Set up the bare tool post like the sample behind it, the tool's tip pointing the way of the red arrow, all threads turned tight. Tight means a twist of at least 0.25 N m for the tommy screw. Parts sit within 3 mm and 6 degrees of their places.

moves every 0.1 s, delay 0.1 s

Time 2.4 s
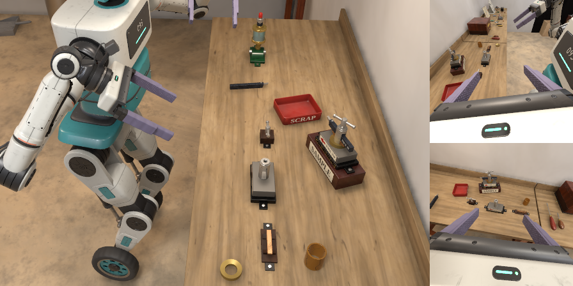C543 R478669453581558501500502400128e384690429 L503668566499547411401487494128e487700663

hold
R501502497500501500500
R504504493501502501500
R508509486501505502500
R512515477502508503460
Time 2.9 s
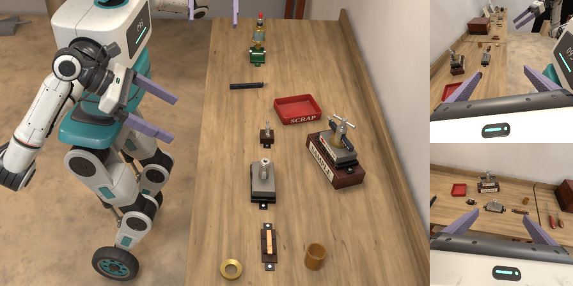C543 R480671450580560499496503400128e383689429 L503668566499547411401487494128e487700663

R515521469503510504460
R515526464503511505460
R515528462502512504500
R515529462502513504500
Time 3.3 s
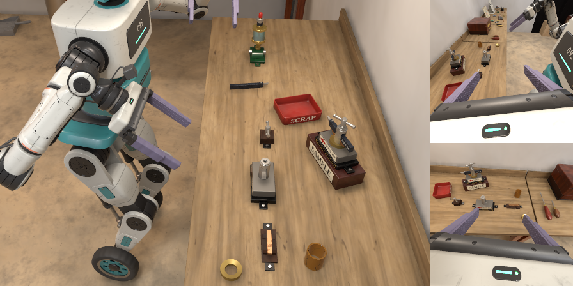C543 R487683433574566488478507403096e382689430 L503668566499547411401487494128e487700663

R515531463502513504473
R516532463502513504500e499489497
R517533464501513504500
R517533466501513504500
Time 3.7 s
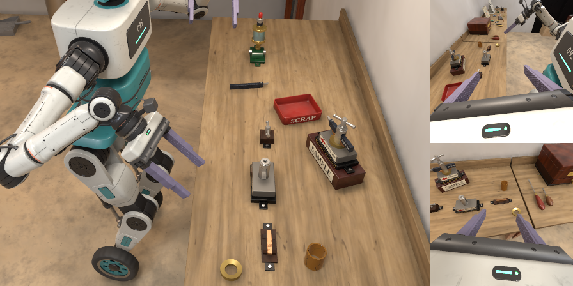C543 R493696419568570478462508408088e382685429 L503668566499547411401487494128e487700663

R518533468501512504500
R519533469501512504500
R521534471501512504500
R522533473500511504500
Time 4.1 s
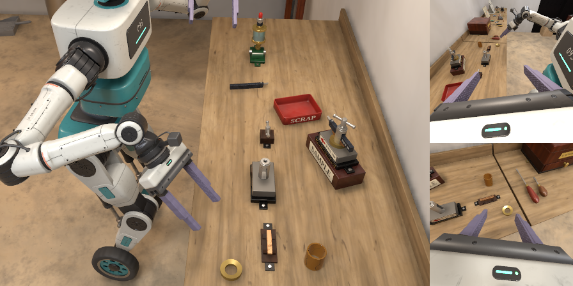C543 R501710406558575468446506416080e389677424 L503668566499547412401487494128e487700663

R522533475500511504500
R523534476500511504500
R522533479500510504500
R519532483500510504500e542467498
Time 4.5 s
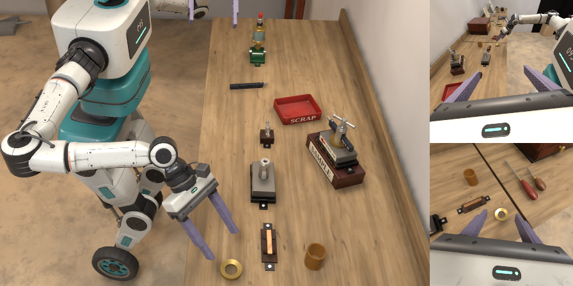C543 R510725395547579460433502426080e404664421 L503668566499547412401487494128e487700663

R514526488501508503500e538470501
R509516492500506502500e528478503
R504509496
R502503499500501500500
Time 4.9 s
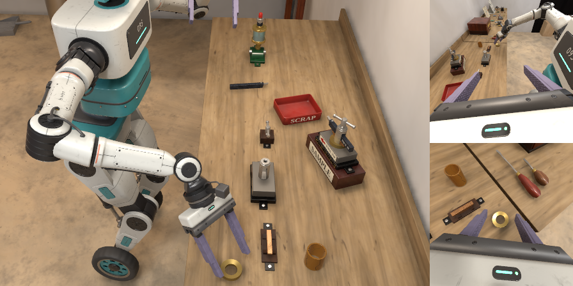C543 R514734391540580456427500432080e416655421 L503668566499547412401487494128e488700663

hold
hold
R500500500
R500503500
R500507500
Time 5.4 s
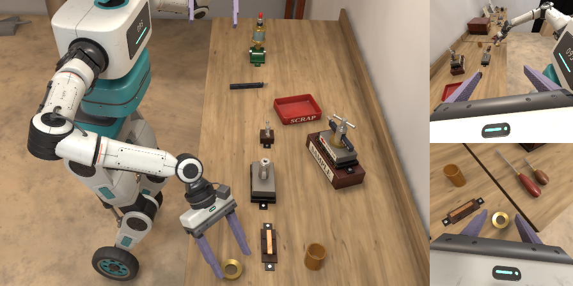C543 R514734391540580456426500432080e416655421 L503668566499547411401487494128e488700663

R500512500e506496501
R500515500e508495501
R500512500e507497501
R499508500e504497501
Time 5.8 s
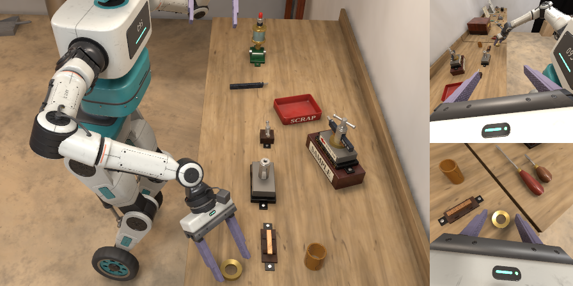C543 R514739391540581456426500432080e419654421 L503668566499547411401487494128e487700663

Re501500500
hold
hold
R500501500500500500460
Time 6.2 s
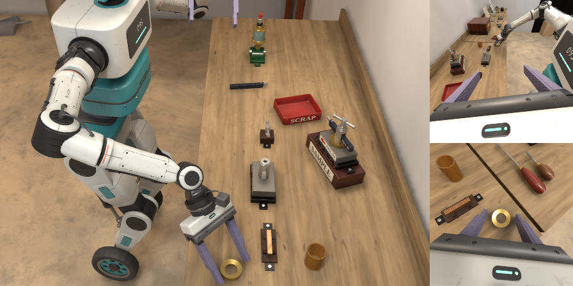C543 R514740391540580456426500432080e419654421 L503668566499547411401487494128e487700663

R500501500500500500460
R500500500500500500460
R500500500500500500460
R500500500500500500490
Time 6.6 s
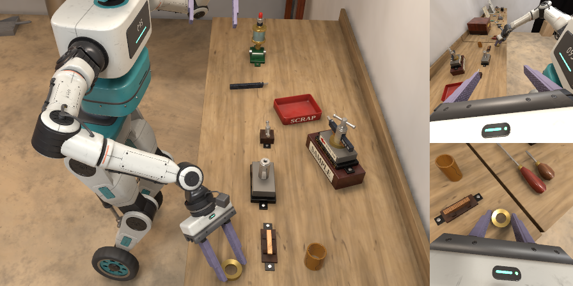C543 R514741391540580456426500432054e419654421 L503668566499547411401487494128e487700663

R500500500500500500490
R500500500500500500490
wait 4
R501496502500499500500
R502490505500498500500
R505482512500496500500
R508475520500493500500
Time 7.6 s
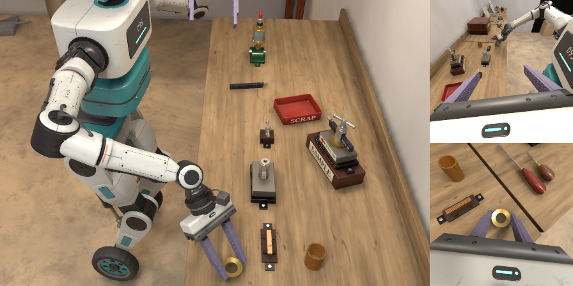C543 R515737394542581458429500430054e418653421 L503668566499547412401487494128e487700663

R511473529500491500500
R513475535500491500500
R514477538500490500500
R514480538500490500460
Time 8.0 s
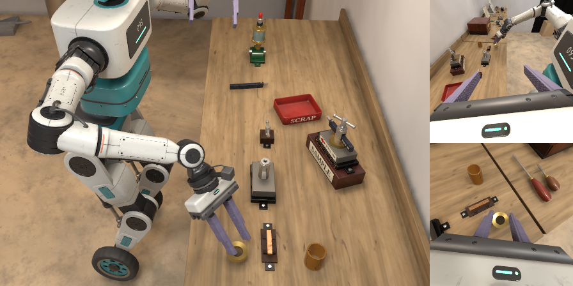C543 R520727406546580463437500422044e418649422 L503668566499547411401487494128e487700663

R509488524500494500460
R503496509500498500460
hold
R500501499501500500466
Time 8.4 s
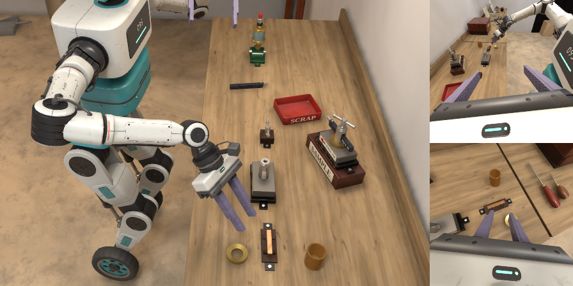C543 R523722414549580466444500417023e419647423 L503668566499547411401487494128e487700663

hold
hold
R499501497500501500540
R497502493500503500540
